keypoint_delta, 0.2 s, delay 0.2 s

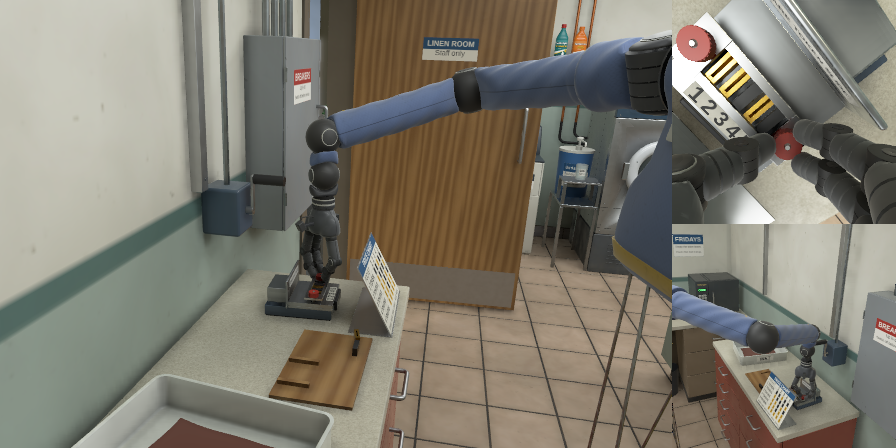R -22 565 1355, 0 100 0, -62 0 78, 13, tips 0 -18 176, 15 17 177, -15 17 179. Camera 650, 1 30 95, 100 -3 0

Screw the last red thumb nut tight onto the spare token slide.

R502492500508500501487500499t500495500i500504500m500504500
